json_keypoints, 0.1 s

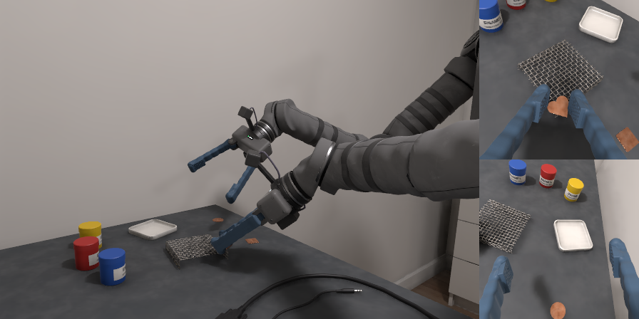R 709 40 115, 60 55 -59, 80 -47 38, 124. L 637 204 41, 75 -10 -65, -13 -99 0, 25. Camera 472 874 332, 20 -96 -19, -98 -20 1
{"right": {"points": [637.7, -25.5, 186.2, 651.6, 73.6, 88.4, 766.8, 6.4, 142.6]}, "left": {"points": [546.3, 216.0, 119.4, 633.5, 181.5, 41.2, 639.5, 226.2, 41.1]}}

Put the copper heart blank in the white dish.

{"right": {"points": [637.3, -25.0, 186.3, 651.1, 74.1, 88.4, 766.4, 6.9, 142.6]}, "left": {"points": [546.4, 216.0, 137.2, 633.9, 183.8, 58.9, 639.2, 224.0, 58.9]}}
